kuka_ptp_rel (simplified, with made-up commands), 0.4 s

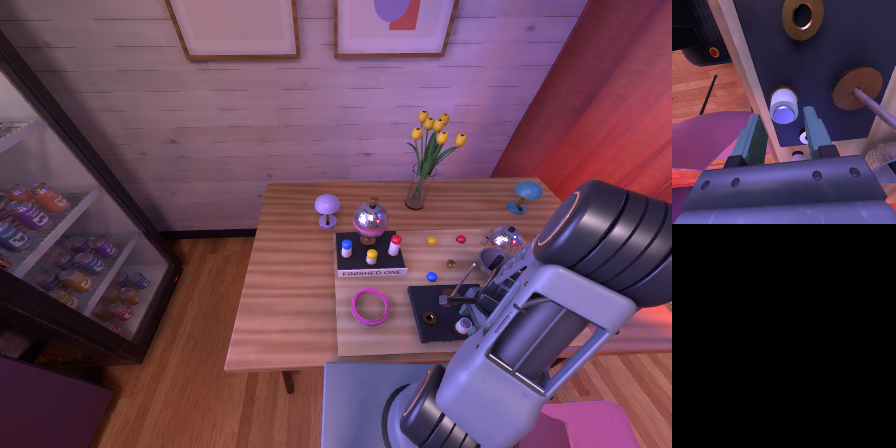R joints 40 23 136 0 21 46, 298 -200 96, 0 0 -100, 100 6 0, 47. Torso joints 498. Base. Camera 20 168 776, 68 1 -73, 2 -100 0

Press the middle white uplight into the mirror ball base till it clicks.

PTP_REL {A1 8.83, A2 2.57, A3 -13.37, A4 -0.08, A5 10.80, A6 -8.76}
GRIP(53.6)
